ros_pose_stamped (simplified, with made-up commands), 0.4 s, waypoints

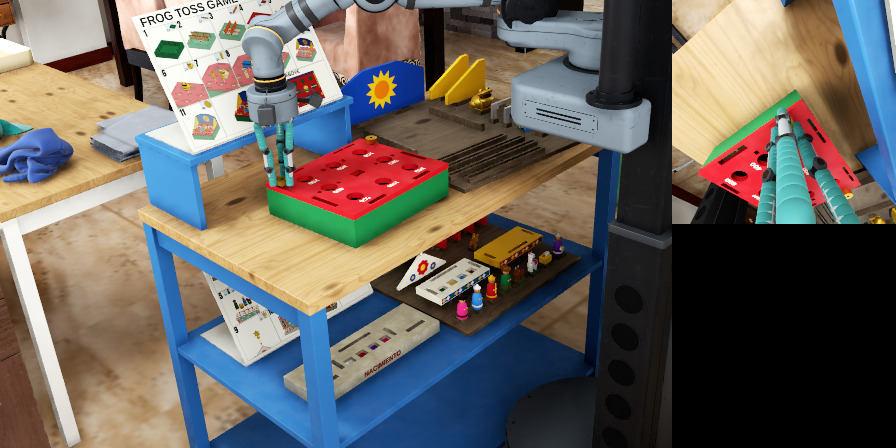R 551 413 96, 0 0 -100, 98 17 0, 25. Base. Camera -752 1366 816, 68 -57 -46, -67 -74 -8
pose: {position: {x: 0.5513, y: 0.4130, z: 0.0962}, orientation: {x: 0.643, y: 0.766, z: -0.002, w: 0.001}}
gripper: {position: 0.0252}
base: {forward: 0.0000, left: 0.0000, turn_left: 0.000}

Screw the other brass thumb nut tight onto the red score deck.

pose: {position: {x: 0.5523, y: 0.4133, z: 0.0961}, orientation: {x: 0.900, y: 0.436, z: -0.001, w: 0.001}}
gripper: {position: 0.0002}
base: {forward: 0.0000, left: -0.0003, turn_left: 0.000}
